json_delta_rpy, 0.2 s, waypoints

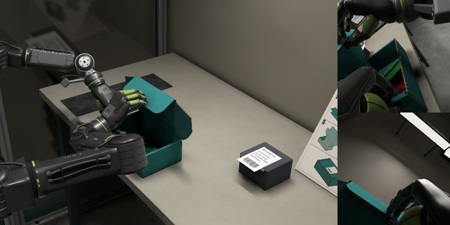R 586 -1 198, 98 0 -21, 21 0 98, 9, tips 15 35 124, 21 58 124, 4 60 126, -13 56 122, -27 56 109. L 547 116 68, 4 -17 -98, -13 98 -17, 5, tips 15 -37 124, 21 -56 125, 4 -59 125, -12 -62 121, -27 -66 109. Base. Camera -189 -1136 960, 53 68 -50, 79 -62 1

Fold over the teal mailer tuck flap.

{"right": {"position": {"x": 6.0, "y": -2.1, "z": -10.0}, "rotation": {"roll": -0.2, "pitch": 0.8, "yaw": 0.1}, "grip": 0.22, "thumb": {"thumb_x": 0.0, "thumb_y": -7.1, "thumb_z": 0.0}, "index": {"index_x": 0.0, "index_y": 8.3, "index_z": 0.6}, "middle": {"middle_x": 0.0, "middle_y": 5.3, "middle_z": -1.6}, "ring": {"ring_x": 0.0, "ring_y": 7.3, "ring_z": 0.0}, "little": {"little_x": -0.1, "little_y": 7.1, "little_z": 0.0}}, "left": {"position": {"x": 0.0, "y": -0.1, "z": -4.1}, "rotation": {"roll": 0.4, "pitch": 0.4, "yaw": 0.5}, "grip": 0.00, "thumb": {"thumb_x": 3.8, "thumb_y": -20.1, "thumb_z": -7.5}, "index": {"index_x": -0.9, "index_y": 13.9, "index_z": -5.7}, "middle": {"middle_x": 0.2, "middle_y": 6.6, "middle_z": -2.7}, "ring": {"ring_x": -0.1, "ring_y": 1.5, "ring_z": -0.6}, "little": {"little_x": 0.1, "little_y": -1.1, "little_z": -0.1}}, "base": {"forward": -0.1, "left": -0.1, "turn_left": 0.0}}
